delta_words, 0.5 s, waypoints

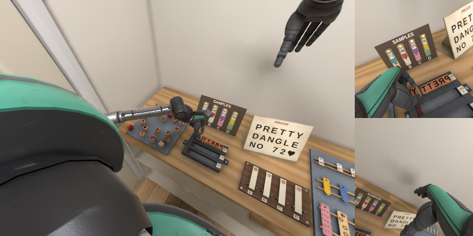R 281 166 376, 0 100 0, 60 0 80, 96, tips 15 -12 123, 21 106 124, 4 106 125, -13 107 122, -28 104 102. L 95 531 378, 19 94 -29, -50 -17 -85, 10, tips 15 -29 124, 16 -62 125, 7 -45 63, -10 -42 56, -22 -41 51. Base. Head 37 46. Camera 1390, -2 74 67, 100 3 0

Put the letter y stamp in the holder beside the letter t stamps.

R right 1 L right 3 up 1 near 1 tipaway 5 tipleft 7 close 10t502485496i502513496m500500500r499499500l500499500 B500500500
